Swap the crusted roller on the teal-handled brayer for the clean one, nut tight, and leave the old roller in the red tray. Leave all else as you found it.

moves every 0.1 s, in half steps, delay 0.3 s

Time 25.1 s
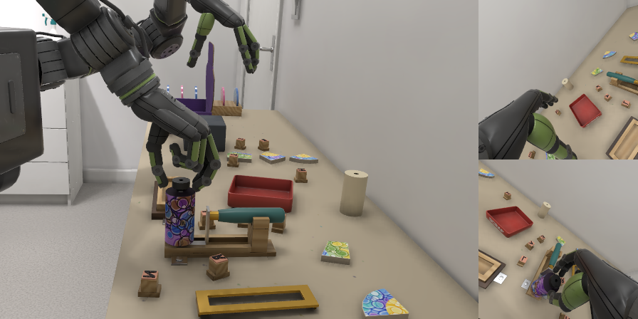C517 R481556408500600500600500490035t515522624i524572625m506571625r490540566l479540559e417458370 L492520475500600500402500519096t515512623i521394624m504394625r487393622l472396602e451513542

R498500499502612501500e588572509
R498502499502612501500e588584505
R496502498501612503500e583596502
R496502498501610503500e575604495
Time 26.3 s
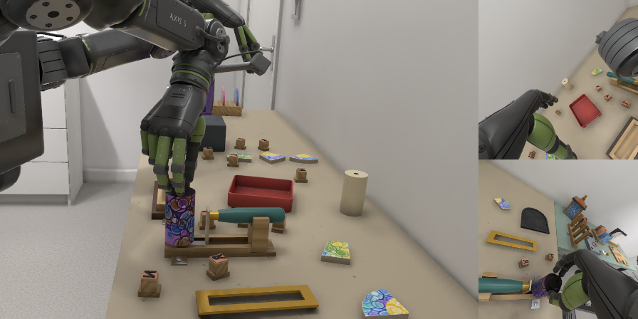C517 R482556409500600500472500404035t515522624i524572625m506571625r490540566l479540559e449491373 L491520476500600500402500519096t515512623i521394624m504394625r487393622l472396602e450512543

R498498499500502500500i500496500e506516497
Rt500504500i500496500m500495500e507518495
R498498499500502500500i500496500
R498498499501498498500t500504500i500496500e505510496
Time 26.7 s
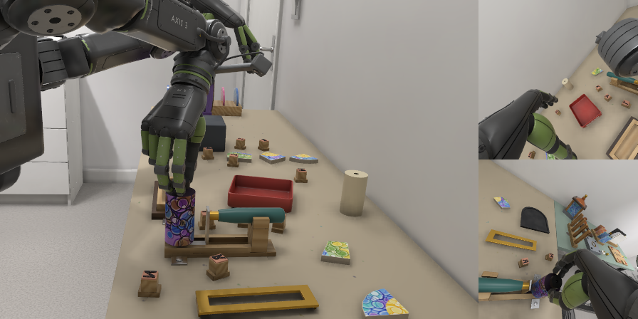C517 R482556409500600500471500404027t515526624i524568625m506567625r490540566l479540559e450493372 L492520476500600500402500519096t515512623i521394624m504394625r487393622l472396602e450513542

R497498501501474498500t501506499m500497499e496490495
R498498499500444500500t502518494i498493498m500491496r500501498l500500498e478456499
R498498499500416500500t502524491i498490496m500488494r500500497e462434495
R496498498500398500500t500519493m500489495r500500497l500500497
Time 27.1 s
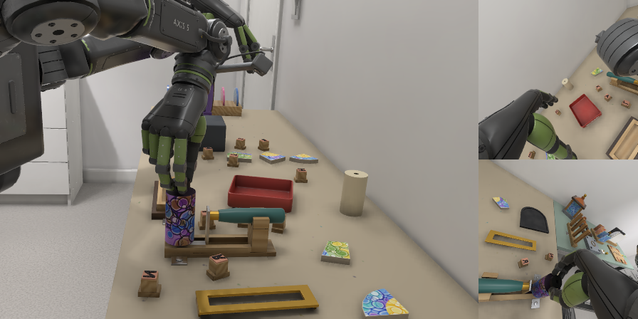C517 R482556409500600500473500404021t515529624i524564625m506565626r490540566l479540559e450494370 L492520476500600500402500519096t515512623i521394624m504394625r487393622l472396602e450513542

R495498497500392500500t500520493i499489496m500488495r500500497
R497498496500390500500t499522492i498488497m499487495r500500497l501501498
R496498498500390500500t500525491m499486495r500500497l501501498
R496498498500390500500t500525490i498488496r500500497l500501498
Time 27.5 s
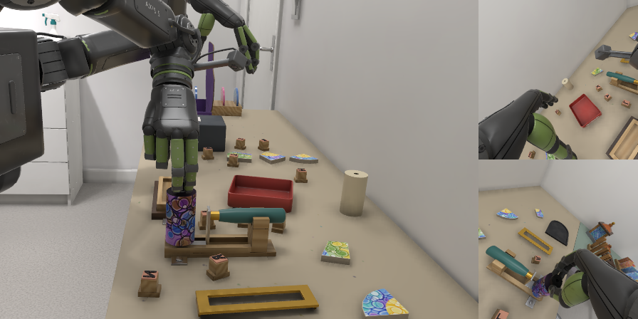C517 R482556409500600500537500407018t517531624i524563625m506564625r490540563l479540557e444484364 L491520476500600500402500519096t515512623i521394624m504394625r487393622l472396602e451513542

R496498498502390501500t499524491i499489496m500487495l500500498
R496500498502390501500t499521493i499490497m500488496r500501497l500500498e463534396
R496500498500396500500t498518494i499492498m500489496l500501498
R496500498500402500500t498516495i499494498m500491496l500501498
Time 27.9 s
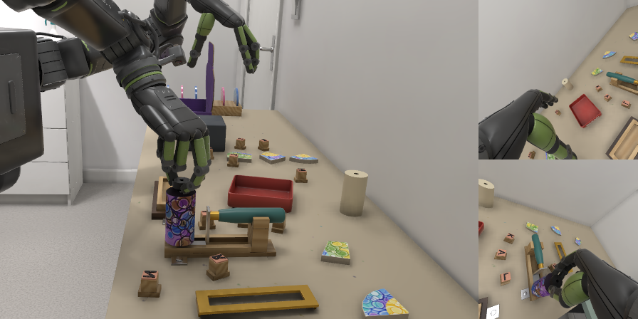C517 R482556409500600500593500464017t517531624i523563625m505564625r490540559l479541554e438487343 L492520476500600500402500519096t515512623i521394624m504394625r487393622l472396602e450513542

R496500498502408501500t498513496i499494498m500492497r499501499
R499500497502416501500t498511496i499495498m500493497
R499500497500420500500t498511497i499496499r500502499
R499500497500420500500t498513496i499495499m500492497e511568481
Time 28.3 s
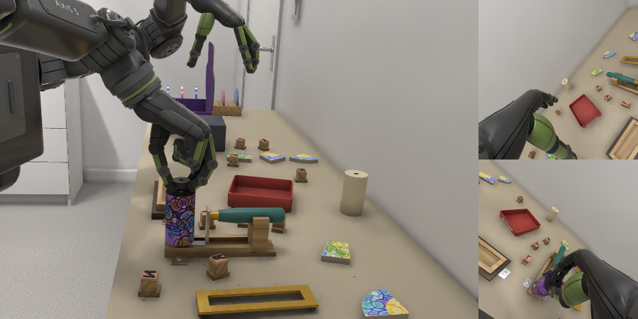C517 R481556409500600499592500539018t516531624i524562625m506564625r490541557l478542552e432497326 L492520475500600500402500519096t515512623i521394624m504394625r487393622l472396602e450513543

R501500498500418500500t499518494i499494498m500490496e523592487
R499500497500414500500i499493498e536606506
R499502497500406500500r499500500
R499502497500398500500i499494498
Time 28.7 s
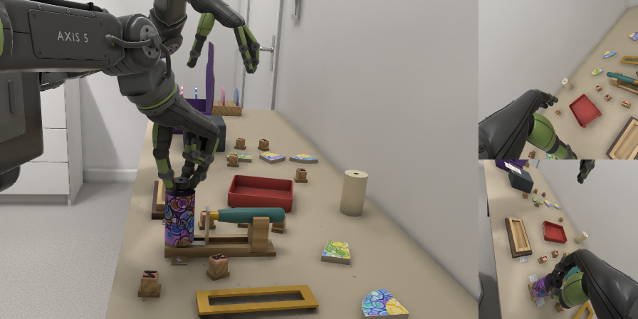C517 R482556409500600500554501584018t515530624i524562625m506564625r490543556l478542551e433511321 L492520476500600500402500519096t515512623i521394624m504394625r487393622l472396602e450513543

R500500500500392500500
R499500502498388499500
R499500502498386499500e553492590
R498500499497388501500
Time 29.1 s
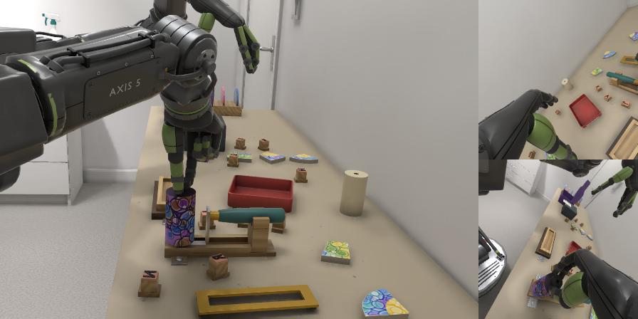C517 R482556408500600500486500599018t515530624i524562625m506564625r490543556l478542551e443524330 L492520475500600500402500519096t515512623i521394624m504394625r487393622l472396602e450513543

R498500499497388501500e537464595
R497500501498388499500e528436595
R498500499496390498500e512414591
R499498497496400498500e499406586
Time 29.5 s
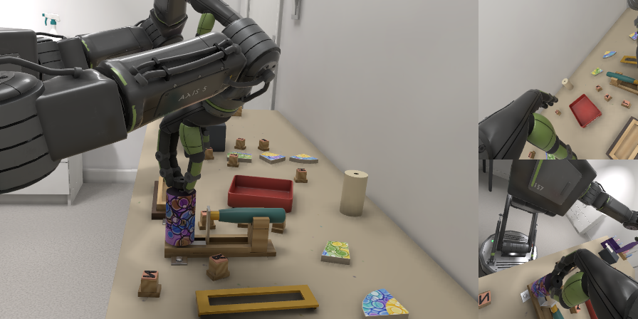C517 R482556408500600501417499556018t515530624i524562625m506564625r490543556l478542551e453521350 L492520476500600500402500519096t515512623i521394624m504394625r487393622l472396602e450513543

R499498497496438498500e494434556
R498498495498476499500
Rt498513497i499496499m500492497
hold
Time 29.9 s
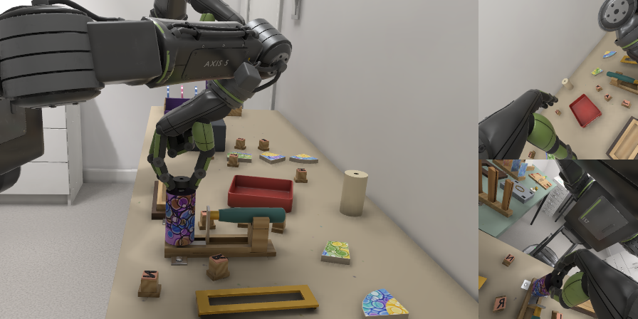C517 R482556409500600501401500485018t515530624i524562625m506564625r490543556l478542551e454504365 L492520476500600500402500519096t515512623i521394624m504394625r487393622l472396602e450513543

hold
R497500501498502499500t499511497i499496499m500494498
R497500501498508499500t500504499i500499500m500498499
R498500499500526500500t500499500i500501500m500501500
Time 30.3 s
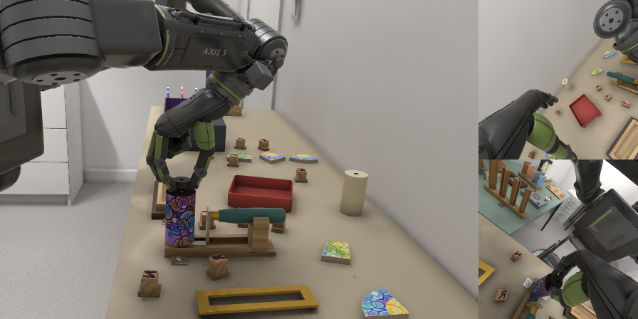C517 R482556408500600501402500480018t515530624i524562625m506564625r490543556l478542551e454504365 L492520475500600500402500519096t515512623i521394624m504394625r487393622l472396602e450513543

R499500497500548500500t500497500i500503500m500503500e496500477
R497500496500576500500t500495500i500505500m500505500
R497500496501598498500t501493500i500508500m500506500r500498504l500499501
R497498496501610498500t501495500r500499504l501498505e474510406
